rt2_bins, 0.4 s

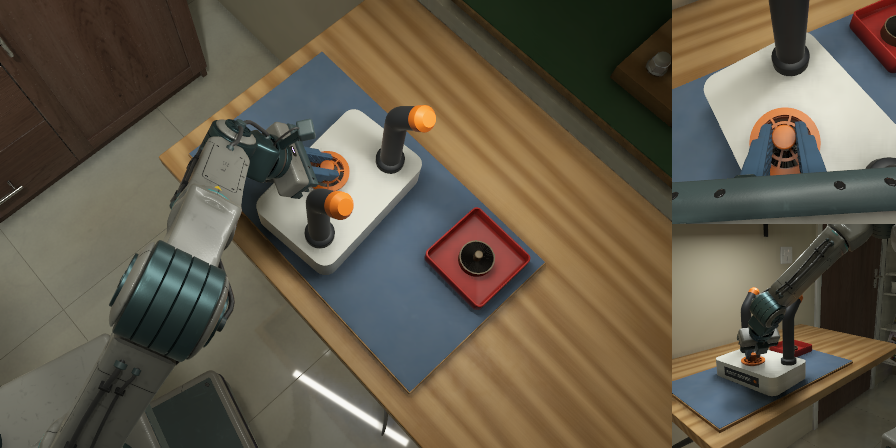R 608 282 99, 66 -10 -74, -15 -99 0, 22. Camera 383 -154 1146, 17 30 -94, 87 -48 0

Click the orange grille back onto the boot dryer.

0 128 128 122 128 128 128 254
